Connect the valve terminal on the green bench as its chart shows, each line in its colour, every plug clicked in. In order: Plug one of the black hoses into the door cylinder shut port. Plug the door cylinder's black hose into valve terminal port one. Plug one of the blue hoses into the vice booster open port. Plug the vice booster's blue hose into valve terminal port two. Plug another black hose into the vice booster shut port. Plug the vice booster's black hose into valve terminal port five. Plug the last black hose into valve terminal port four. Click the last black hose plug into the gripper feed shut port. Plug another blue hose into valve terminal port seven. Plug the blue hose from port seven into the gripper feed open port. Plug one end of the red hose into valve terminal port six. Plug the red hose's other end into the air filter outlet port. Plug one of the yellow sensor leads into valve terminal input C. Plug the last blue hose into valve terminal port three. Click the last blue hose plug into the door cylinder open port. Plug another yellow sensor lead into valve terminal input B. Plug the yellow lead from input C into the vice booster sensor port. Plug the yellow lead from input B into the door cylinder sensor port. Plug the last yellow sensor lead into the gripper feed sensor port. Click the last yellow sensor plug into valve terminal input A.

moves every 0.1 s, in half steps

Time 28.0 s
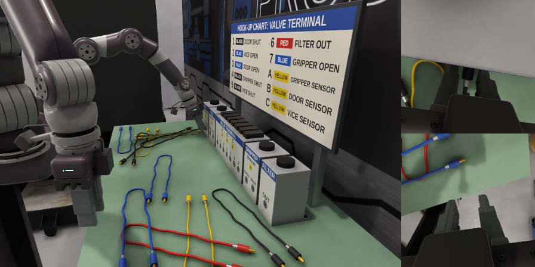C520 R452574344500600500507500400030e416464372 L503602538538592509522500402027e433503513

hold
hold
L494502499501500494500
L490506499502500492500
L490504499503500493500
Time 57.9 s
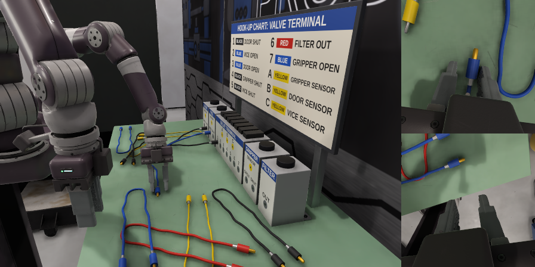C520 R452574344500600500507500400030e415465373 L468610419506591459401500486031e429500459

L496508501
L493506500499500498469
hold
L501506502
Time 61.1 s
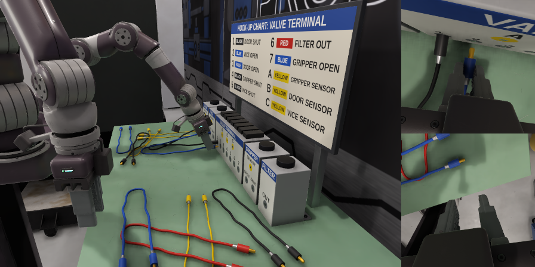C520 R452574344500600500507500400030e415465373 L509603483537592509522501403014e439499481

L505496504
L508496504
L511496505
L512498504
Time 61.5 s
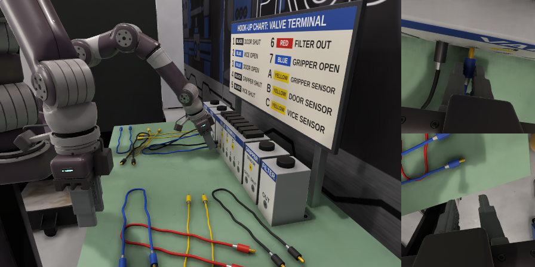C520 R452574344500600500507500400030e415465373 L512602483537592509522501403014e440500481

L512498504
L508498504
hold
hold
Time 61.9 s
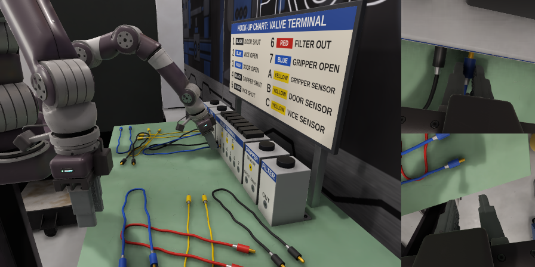C520 R452574344500600500507500400030e415465373 L513602483537592509522500403014e441501481

hold
L511496505
L521496505
L523496506
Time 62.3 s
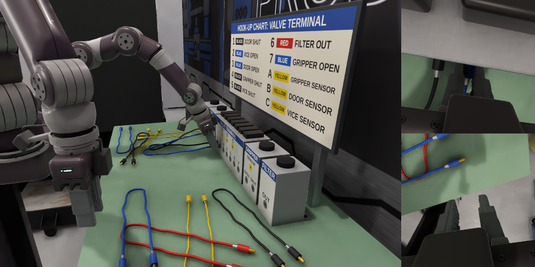C520 R451574344500600500507500400030e415465373 L514603484536593509522501403014e441503481

L523496506
hold
hold
hold
L504496502
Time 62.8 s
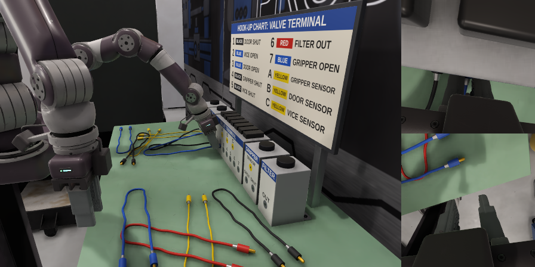C520 R451574344500600500507500400030e415465373 L515603484535593509522501402014e442504481

L496496501
hold
L498496501499500498515
L500496500500500500513
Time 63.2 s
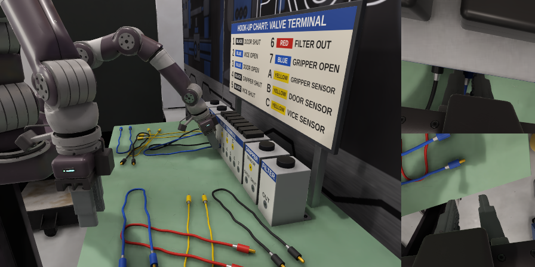C520 R452574344500600500507500400030e415465373 L515603484537592509522501402014e441502481

hold
L498498501
hold
hold
L484478498499502498503
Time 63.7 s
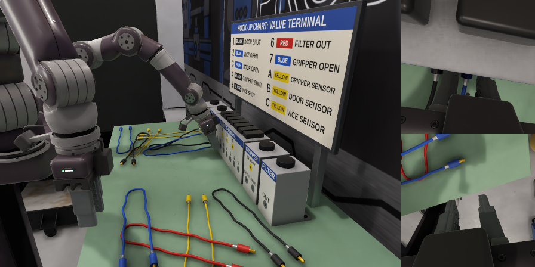C520 R452574344500600500507500400030e415465373 L515602484537592509522501402027e441503481

L471458496499506498500
L447442492500516500500
L427438491501528502500
L415444495501540502500
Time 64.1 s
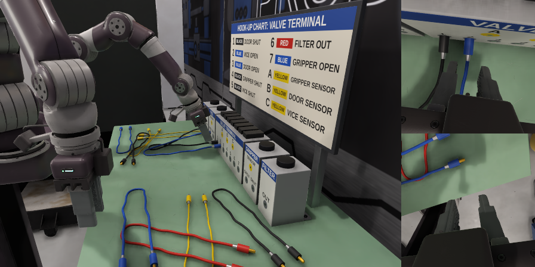C520 R452574344500600500507500400030e415465373 L506592482539592505511501401030e433489482

L407456498501548502530
L405470499501552502500
L405480499501554502500
L401486499499556503500
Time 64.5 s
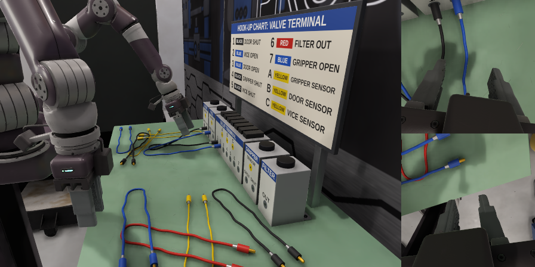C520 R452574344500600500507500400030e415465373 L487584481538592491474501403060e421477485

L392492498499558503500
L390498497499560503500
L387506497499562503500
L387514497501562504500
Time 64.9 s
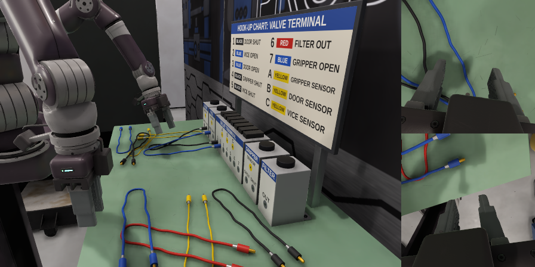C520 R452574344500600500507500400030e415465373 L465583480531592476436501423060e406474489

L390522497501562504500e468498514
L392530498499560503500e481504515
Re502498499 L392536498499558503500
L407534498499550503500
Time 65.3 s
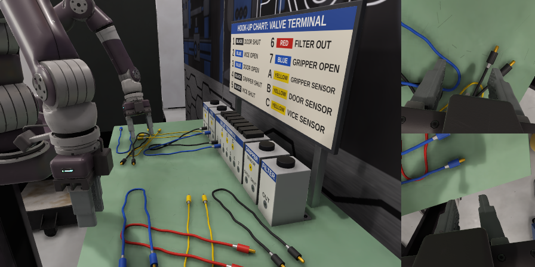C520 R452574344500600500507500400030e415465373 L446588480520592466412502452060e400475492

L432526500499538503500
L457518500499522503500
hold
hold
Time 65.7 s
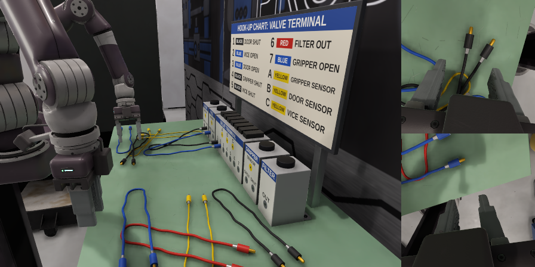C520 R452574344500600500507500400030e415464372 L433593479511592463404501474060e399477493

L499502498500500500470
L502512492500502500500
L507522481
L512536471497502499500
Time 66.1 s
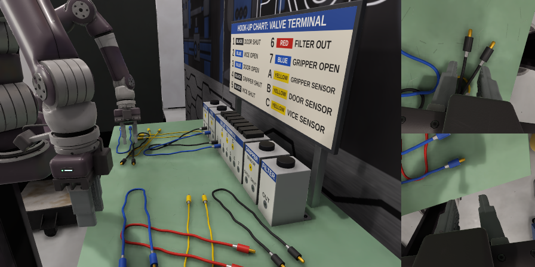C520 R452574344500600500507500400030e415464372 L434595478510592463403500474030e401479492

L511546463
L509554467497502499500
L506556477496500498500
L502544489
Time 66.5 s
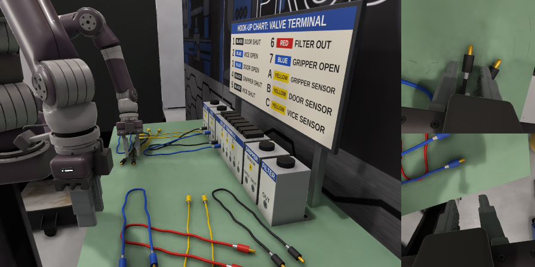C520 R452574344500600500507500400030e415464373 L437607470510591461403500476030e408489490

L501526497
L501514502
L498510501
hold
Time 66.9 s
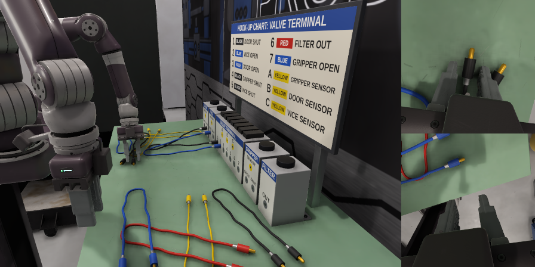C520 R451574344500600500507500400030e415464372 L437610470510591460403500475030e409492490

hold
hold
hold
L500508500
L503506501500500500470
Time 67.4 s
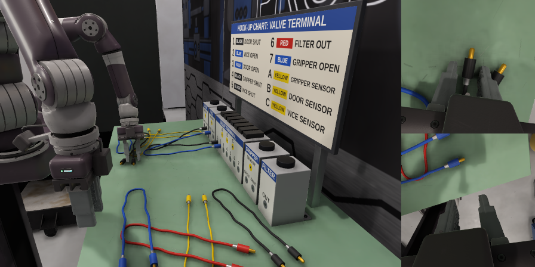C520 R451574344500600500507500400030e415464372 L437610470510591460403500475030e409492490

L504506499
hold
hold
L502502499
L502482499499498498500
